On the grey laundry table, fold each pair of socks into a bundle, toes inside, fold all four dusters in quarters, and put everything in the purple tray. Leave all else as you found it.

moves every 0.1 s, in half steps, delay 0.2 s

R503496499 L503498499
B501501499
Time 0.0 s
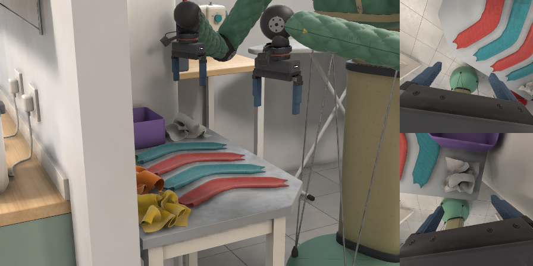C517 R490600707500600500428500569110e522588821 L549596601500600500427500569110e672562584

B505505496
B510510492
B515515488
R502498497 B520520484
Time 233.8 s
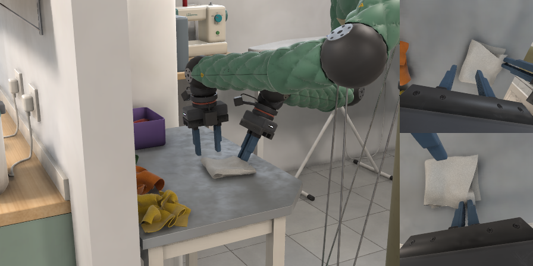C517 R529638627457588480456499590007e627614737 L505627610506600503593493535045e574545509

hold
R502498502
hold
hold
hold
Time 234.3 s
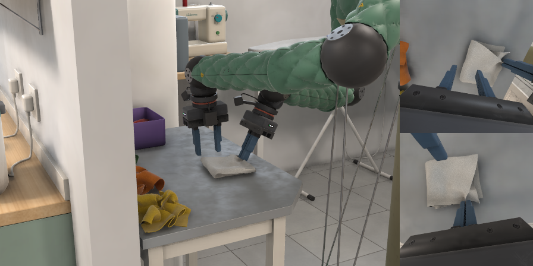C517 R529638627457588479456500590002e627614737 L505627610506600503593493535045e574545509

hold
hold
R500498504
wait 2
L500498504
hold
R500496502
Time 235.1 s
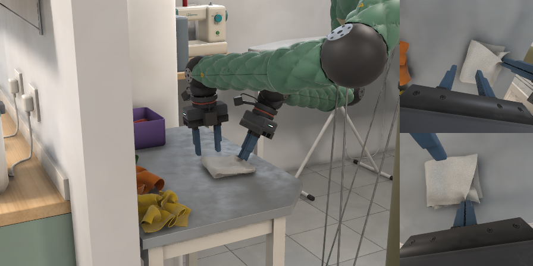C517 R529638627457588479456500590002e627614737 L505627610506600503593493535045e574545509

R498492504
R496486508
R494486512 L502496502
R492488514
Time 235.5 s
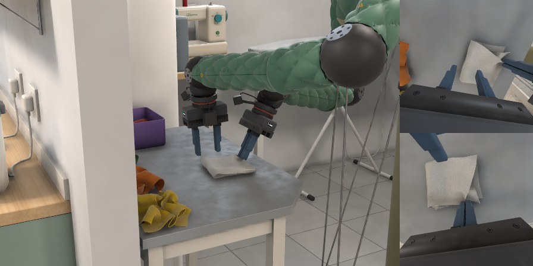C517 R528637627457588479456500590002e627614737 L505627610506600503593493535045e574545509

R490494514
R490500514
R492504512
R494504510500500500510
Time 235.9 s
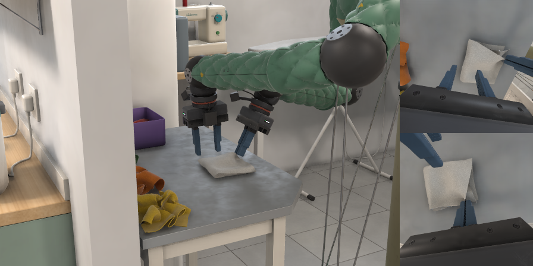C517 R526636630457588479456500590002e626614738 L505627610506600503593493535045e574545509

R498502508500500500508
hold
L502498502
R502498502500500500497
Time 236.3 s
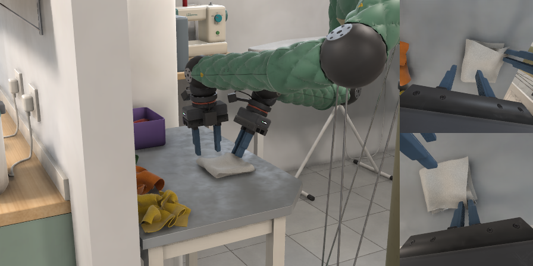C517 R525637631458588479456500590011e625614739 L505627610506600503593493535045e574545509

hold
R500498502500500500507
hold
hold
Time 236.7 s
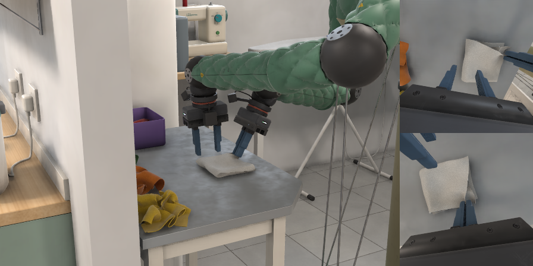C517 R525637631458588479456500590002e625614740 L505627610506600503593493535045e574545509

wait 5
R502498502500500500508
hold
hold
hold
R502496502500500500504
